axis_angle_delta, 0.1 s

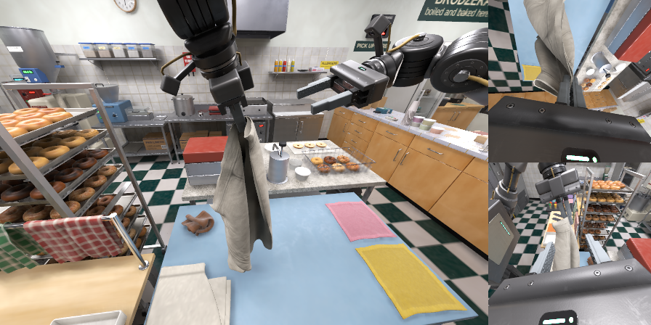R 470 -228 1593, 9 94 -33, 97 0 25, 59. L 481 -82 1545, 29 -34 -89, 95 0 31, 3. Base. Head -12 32. Camera 139 -18 1661, 83 -17 -52, -20 -98 0

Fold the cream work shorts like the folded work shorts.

right position: 0.0 0.0 0.0
left position: -0.1 0.0 0.1; rotation: -0.66 -0.27 0.70 0.1; gripper: 0.0
base: 0.0 0.0 0.0
head: 0.1 0.0
